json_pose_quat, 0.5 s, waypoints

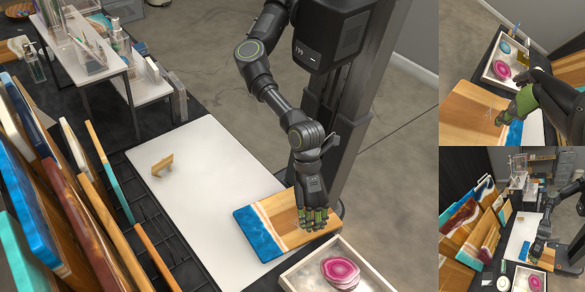R 361 322 140, -7 -13 -99, 36 92 -15, 83, tips 16 -2 113, 25 101 109, 7 102 114, -11 102 110, -29 98 91. Camera 884 635 961, -40 -56 -72, -82 57 1
{"arm": {"position": [0.361, 0.322, 0.140], "rotation": [0.024, -0.186, -0.980, 0.072], "gripper": 0.083, "thumb": [0.016, -0.002, 0.113], "index": [0.025, 0.101, 0.109], "middle": [0.007, 0.102, 0.114], "ring": [-0.011, 0.102, 0.110], "little": [-0.029, 0.098, 0.091]}}

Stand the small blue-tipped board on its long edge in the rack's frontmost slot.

{"arm": {"position": [0.362, 0.322, 0.091], "rotation": [0.025, -0.186, -0.980, 0.072], "ring": [-0.011, 0.101, 0.110]}}
